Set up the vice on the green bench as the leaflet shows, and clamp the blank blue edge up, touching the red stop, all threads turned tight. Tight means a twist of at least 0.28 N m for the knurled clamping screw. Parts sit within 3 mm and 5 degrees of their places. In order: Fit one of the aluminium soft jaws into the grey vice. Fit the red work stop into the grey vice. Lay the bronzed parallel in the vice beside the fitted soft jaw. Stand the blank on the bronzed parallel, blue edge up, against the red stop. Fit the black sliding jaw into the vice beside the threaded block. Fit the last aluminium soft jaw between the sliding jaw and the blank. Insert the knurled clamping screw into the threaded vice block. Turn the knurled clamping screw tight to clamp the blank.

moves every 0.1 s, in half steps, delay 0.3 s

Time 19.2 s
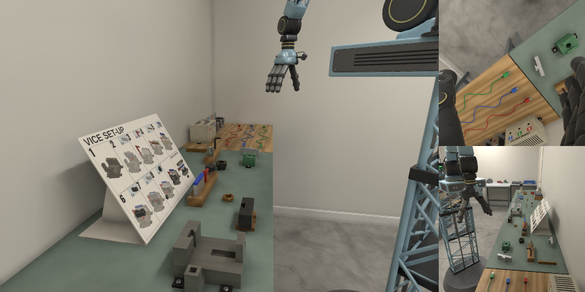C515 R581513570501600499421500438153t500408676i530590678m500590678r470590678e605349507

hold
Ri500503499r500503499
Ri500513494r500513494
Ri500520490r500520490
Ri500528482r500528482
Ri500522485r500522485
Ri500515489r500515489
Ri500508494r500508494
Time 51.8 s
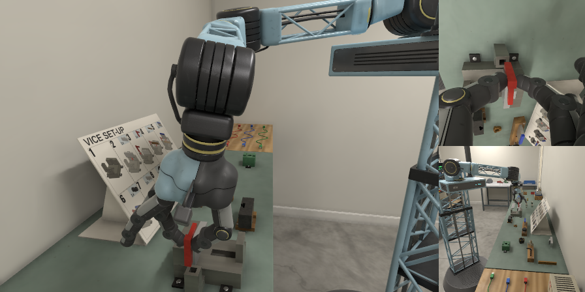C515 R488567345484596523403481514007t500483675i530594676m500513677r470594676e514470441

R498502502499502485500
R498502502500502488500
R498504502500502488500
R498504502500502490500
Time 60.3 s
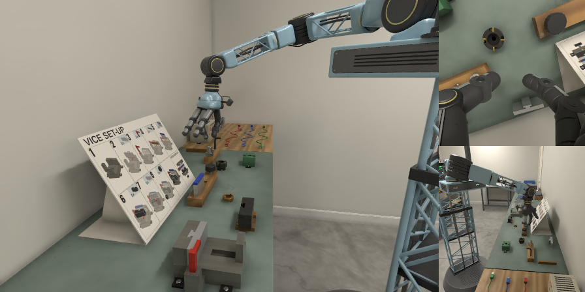C515 R489559523495600494445492417031t500471676i530625657m500526678r470622659e595449562

R469520604502480500500e485526495
R467518606502482500500
R467524604504482501500e474534489
R468528602504484501500e466542485
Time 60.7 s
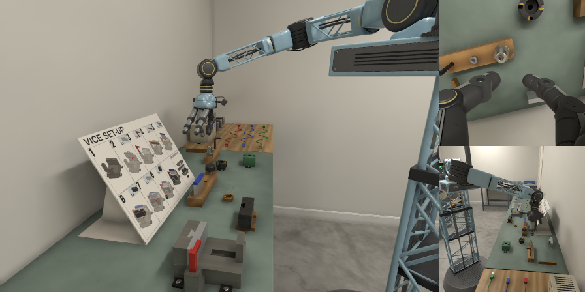C515 R482562546497600493458493410031t500471676i530625657m500526678r470622659e593454562

R469538598504484501500e457544479
R469546594504484501500e452546474
R469558584504486501500e447552467
R474568572504488501500e445560461
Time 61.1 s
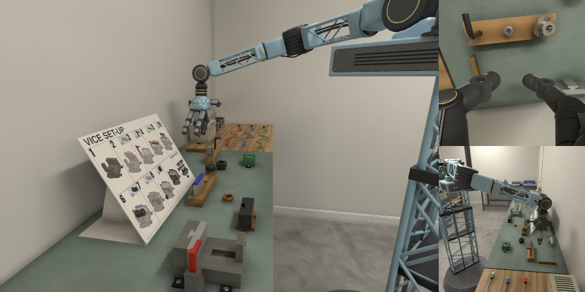C515 R474570570499600494472494404031t500471676i530625657m500526678r470622659e586463558

R482574549504490501500e448558463
R488572528504494501500e464550466
R496548511504496501500
hold
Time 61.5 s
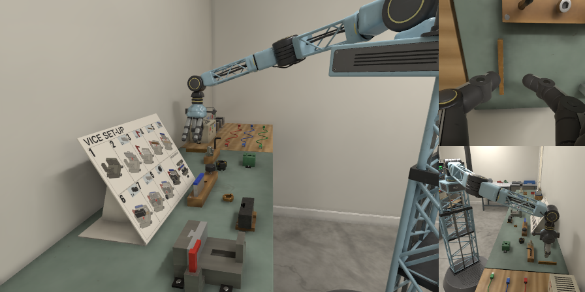C515 R470584584500600494480494402031t500471676i530625657m500526678r470622659e574475550

hold
hold
hold
hold
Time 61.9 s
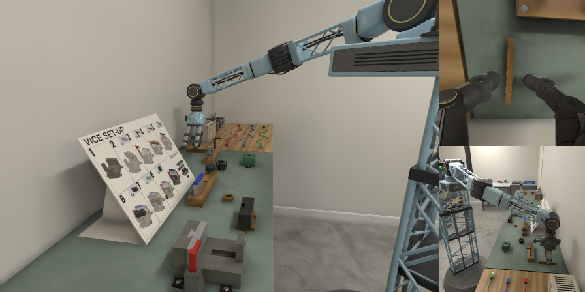C515 R470588585500600495481495402031t500471676i530625657m500526678r470622659e571479548

R497512504
R495524505
R495530503
R497526504
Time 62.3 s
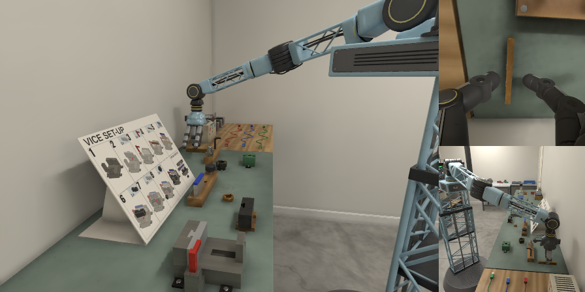C515 R469590585499600495481495402031t500471676i530625657m500526678r470622659e571479547

R500516502
hold
hold
hold
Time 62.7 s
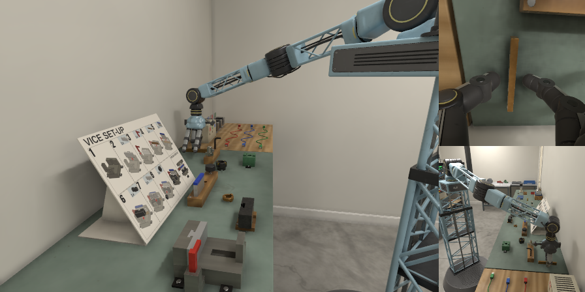C515 R469594586500600495481495402031t500471676i530625657m500526678r470622659e567483544

R500502500t500503500m500496500
Rt500505500m500494500
hold
Rt500505500m500494500
Rt500505500m500494500
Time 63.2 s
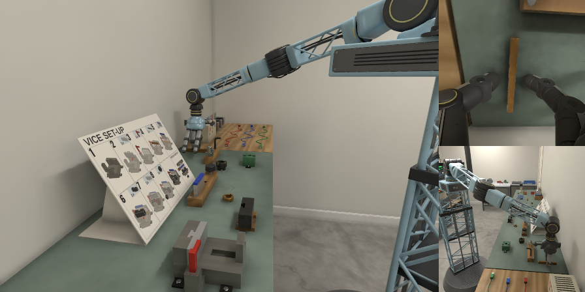C515 R469594586500600495481495402027t500473676i530625657m500523678r470622659e567483544

Rt500505500m500494500
Rt500505500m500494499
Rt500505500m500494499
Rt500505500m500498500
